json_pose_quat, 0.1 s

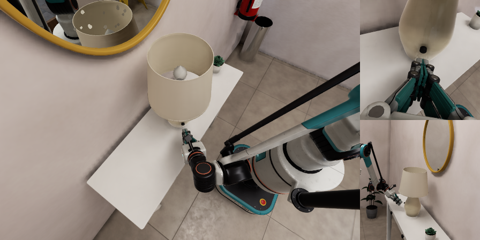R 520 243 884, 59 -55 -59, -69 -73 -1, 0. Camera 405 489 1572, 23 -38 -89, -83 -55 2
{"arm": {"position": [0.520, 0.243, 0.884], "rotation": [0.165, 0.827, -0.330, 0.424], "gripper": 0.000}}

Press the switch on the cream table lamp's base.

{"arm": {"rotation": [0.164, 0.828, -0.331, 0.422]}}
